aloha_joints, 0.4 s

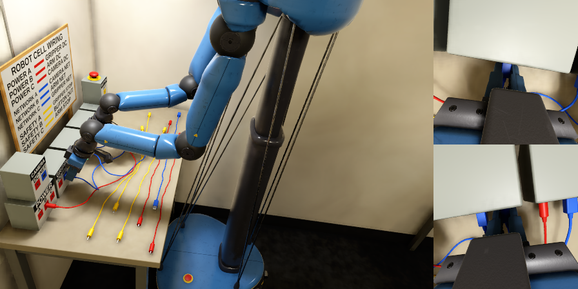R joints -29 14 76 -11 -69 31, 557 -3 880, 40 1 -92, 0 -100 -1, 15. L joints -5 5 87 -2 -69 5, 556 179 879, 40 -1 -92, -1 -100 0, 15. Torso joints 802. Base. Camera 122 1029 1711, -5 -81 -58, -99 -4 15
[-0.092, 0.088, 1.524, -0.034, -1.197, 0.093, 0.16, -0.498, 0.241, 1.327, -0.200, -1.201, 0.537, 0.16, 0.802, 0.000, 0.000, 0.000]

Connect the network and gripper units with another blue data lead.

[-0.092, 0.092, 1.517, -0.034, -1.192, 0.093, 0.32, -0.499, 0.239, 1.327, -0.202, -1.197, 0.539, 0.32, 0.802, -0.001, 0.000, 0.000]
